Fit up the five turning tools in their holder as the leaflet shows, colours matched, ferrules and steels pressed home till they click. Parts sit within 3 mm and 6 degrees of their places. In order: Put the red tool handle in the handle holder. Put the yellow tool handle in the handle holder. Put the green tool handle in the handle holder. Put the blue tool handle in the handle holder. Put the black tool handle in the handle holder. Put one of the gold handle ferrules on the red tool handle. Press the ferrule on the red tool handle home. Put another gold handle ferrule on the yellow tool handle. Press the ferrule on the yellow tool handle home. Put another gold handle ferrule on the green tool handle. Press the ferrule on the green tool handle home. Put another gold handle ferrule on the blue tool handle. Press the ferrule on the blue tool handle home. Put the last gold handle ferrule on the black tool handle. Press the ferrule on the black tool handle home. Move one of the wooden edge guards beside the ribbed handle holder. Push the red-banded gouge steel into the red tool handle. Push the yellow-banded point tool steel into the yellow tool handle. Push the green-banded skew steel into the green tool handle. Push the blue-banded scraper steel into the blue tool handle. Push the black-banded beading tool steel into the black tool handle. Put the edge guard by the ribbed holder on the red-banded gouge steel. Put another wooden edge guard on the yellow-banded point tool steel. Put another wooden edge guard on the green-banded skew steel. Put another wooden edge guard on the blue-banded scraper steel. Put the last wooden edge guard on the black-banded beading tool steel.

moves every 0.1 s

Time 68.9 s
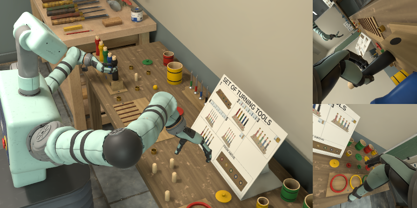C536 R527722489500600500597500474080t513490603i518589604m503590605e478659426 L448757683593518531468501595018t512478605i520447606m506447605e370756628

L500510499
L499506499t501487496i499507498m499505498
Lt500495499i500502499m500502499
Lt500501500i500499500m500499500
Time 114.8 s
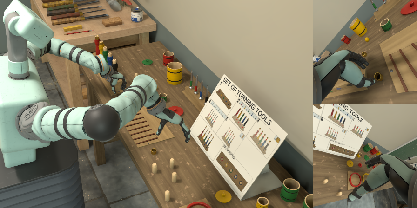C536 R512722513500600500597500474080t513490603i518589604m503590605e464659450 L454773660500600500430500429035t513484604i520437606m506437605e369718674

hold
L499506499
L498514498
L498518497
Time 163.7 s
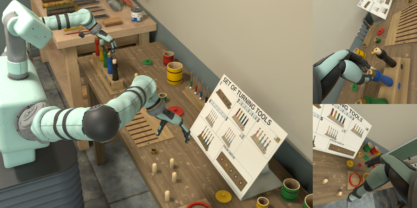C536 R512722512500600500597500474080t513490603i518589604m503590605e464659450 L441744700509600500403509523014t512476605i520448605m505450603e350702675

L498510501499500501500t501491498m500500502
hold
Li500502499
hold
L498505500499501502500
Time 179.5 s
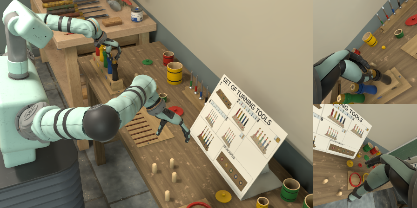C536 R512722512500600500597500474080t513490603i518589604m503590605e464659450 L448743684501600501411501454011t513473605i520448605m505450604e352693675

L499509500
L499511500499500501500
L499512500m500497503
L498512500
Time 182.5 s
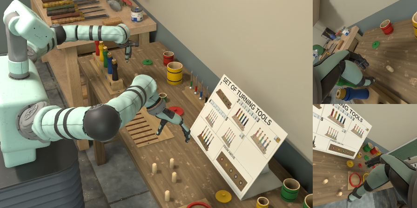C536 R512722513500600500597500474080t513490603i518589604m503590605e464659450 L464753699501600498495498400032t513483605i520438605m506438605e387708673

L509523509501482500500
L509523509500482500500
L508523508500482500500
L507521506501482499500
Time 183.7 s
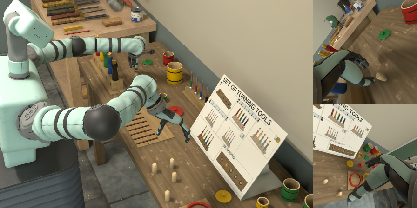C536 R512722513500600500597500474080t513490603i518589604m503590605e464659450 L470770705501600500540499408032t513483605i520438605m506438605e407716662

L506512496
L505517496
L503518497
L500516498
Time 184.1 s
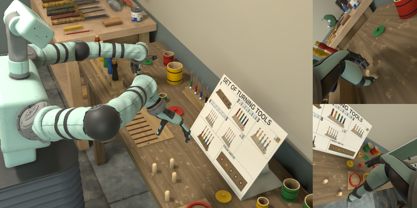C536 R512722513500600500597500474080t513490603i518589604m503590605e464659450 L473777704501600499540499408032t513483605i520438605m506438605e412719658

L499512499
L498506499
L498500499
hold
Lt500497500i500502500m500503500
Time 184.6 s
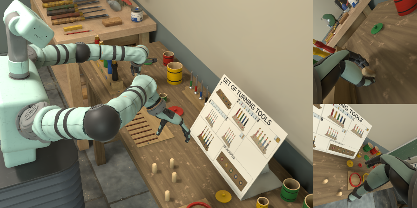C536 R512722513500600500597500474080t513490603i518589604m503590605e464659450 L473781704501600499540499408032t513483605i520438605m506438605e413721656

Lt500495500i500505500m500505500
Lt500495500
Lt500495500i500505500m500505500
Lt500495500i500505500m500505500
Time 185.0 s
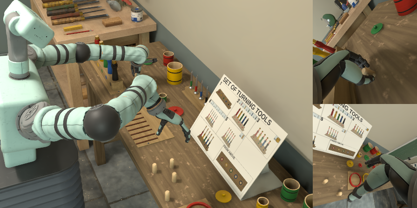C536 R512722513500600500597500474080t513490603i518589604m503590605e464659450 L473781704501600499540499408022t513478605i520443605m506443605e413721656

Li500505500m500505500
Lt500495500i500505500m500505500
Lt499495500i500505500m500505500
Lt499499500i500505500m500503500
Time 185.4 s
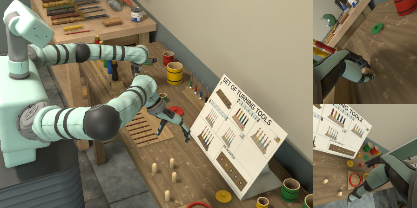C536 R512722513500600500597500474080t513490603i518589604m503590605e464659450 L473781704501600499540499408013t513474605i520448605m506448605e413721656

Lt500497499i500501499m500501499
Lt501493498i500502499m500502499
Lt501488496i499502499m500504498
Lt501487496i499504499m499505498
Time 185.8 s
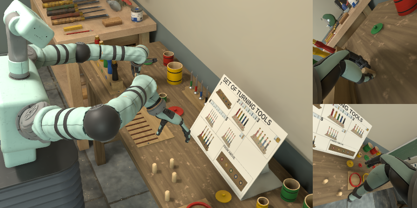C536 R512722513500600500597500474080t513490603i518589604m503590605e464659450 L473781704501600499540499408011t513473605i520449605m506448605e413721656

Li499505498
Li499506498m499506498
Lt501490497
hold
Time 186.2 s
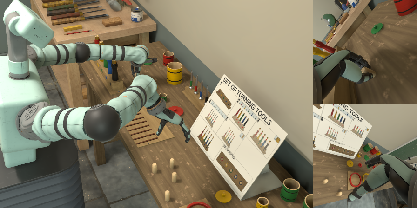C536 R512722513500600500597500474080t513490603i518589604m503590605e464659450 L473781704501600499540499408010t513472604i520449605m505448605e413721656

Lt501493498i499504499m500505498
hold
hold
L498498500m500504498
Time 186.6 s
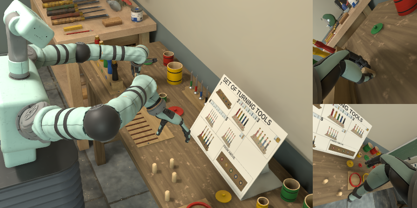C536 R512722513500600500597500474080t513490603i518589604m503590605e464659450 L473781704501600499540499408011t513472604i520449605m505449605e413721656

hold
L498498499
hold
hold
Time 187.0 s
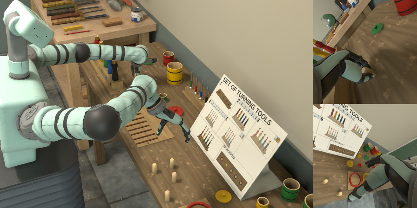C536 R512722513500600500597500474080t513490603i518589604m503590605e464659450 L473781704501600499540499408011t513472604i520449605m505449605e412721656

L498487499500502501500
L498476498500505500500
L499471494500510500500
L499471491500515500500t500491497i499505498e482488517
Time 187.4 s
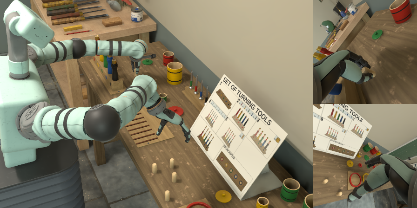C536 R512722513500600500597500474080t513490603i518589604m503590605e464659450 L473771702500600500529500404011t513472604i520449605m505449605e408718661

L500476488500517500500t500490497m500505498
L500482486500518500500t500489497i499506498
L500486484500518500500m500506498
L500489483500518500500
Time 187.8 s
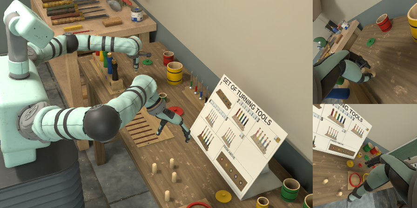C536 R512722513500600500597500474080t513490603i518589604m503590605e464659450 L473765697501600501505501400010t513472604i520449605m505449605e399714667

L501492484499517500500
L501494484499517500500
L500496483500518500500
L500497482500518500500
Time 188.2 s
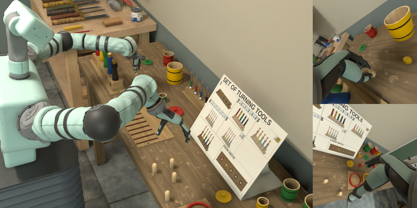C536 R512722513500600500597500474080t513490603i518589604m503590605e464659450 L474762689500600501475501403010t513472605i520450605m505449605e393713670

L501499483499517500500
L501501483499517500500
L501502483500517500500
L501503483500517500500
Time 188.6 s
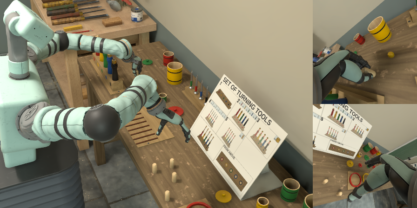C536 R512722513500600500597500474080t513490603i518589604m503590605e464659450 L475763681500600501450501413010t513472605i520450605m505449605e389714672

L500505483500518500500
L500506484500518500500
L501507485499517500500
L501510485499517500500
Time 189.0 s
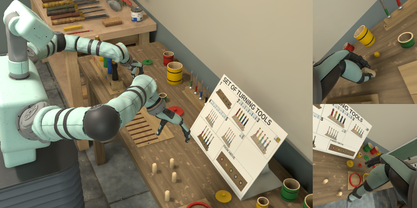C536 R512722513500600500597500474080t513490603i518589604m503590605e464659450 L475767674500600500429500430010t513472605i520450605m505449605e385715672

L500512487500517500500
L500513490500516500500e496503500
L500512493500513499500
L499509496500509499500
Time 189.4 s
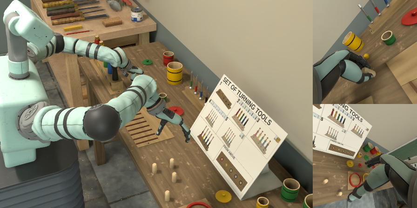C536 R512722513500600500597500474080t513490603i518589604m503590605e464659450 L476773670500600501415501447010t513472605i520450605m505449605e383717672

L499505498
hold
hold
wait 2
L499506499
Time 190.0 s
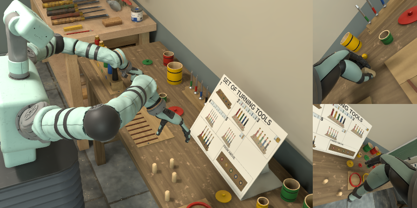C536 R512722513500600500597500474080t513490603i518589604m503590605e464659450 L476774670501600501414501449010t513472605i520450605m505449605e383718672

L499513499
L499513499500501500500
L498510499t501492498i499504499m500504498
L498505499500500500500t500497499i500501499m500501499
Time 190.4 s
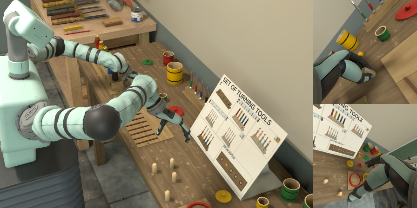C536 R512722513500600500597500474080t513490603i518589604m503590605e464659450 L476780670500600500414500449010t513472605i520449605m505449605e383721671

L499500499t500501500i500499500m500499500
Lt500501500i500499500m500499500
Lt500502500i500498500m500498500
Lt500502500i500497500m500497500
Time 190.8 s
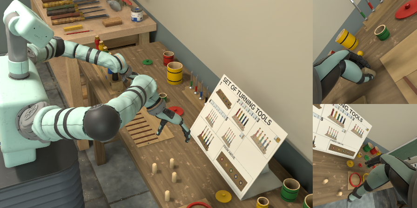C536 R512722513500600500597500474080t513490603i518589604m503590605e464659450 L476781670500600500414500449014t513474605i520448605m505447605e383721671

Lt500506500i500494500m500494500
Lt500508500i500492500m500492500
Li500493500
hold
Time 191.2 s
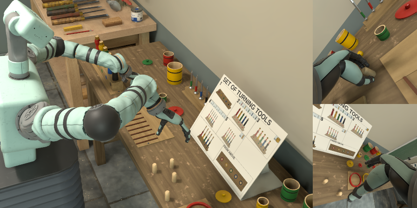C536 R512722513500600500597500474080t513490603i518589604m503590605e464659450 L476781670500600500414500449028t512481605i520441605m505440605e383721671

hold
hold
L499497500
L499488500
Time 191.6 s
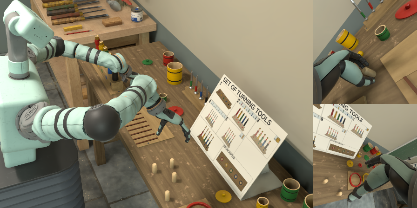C536 R512722513500600500597500474080t513490603i518589604m503590605e464659450 L476780670500600500414500449031t512483605i520439605m505438605e383721671

L500477499t500496500i500502500m500503500
L501467499500499500500t500495499i500501500m500501499
L504460498500498500500t501491498i500502500m500503499
L511455496500498500500t500499500i500503500m500502500
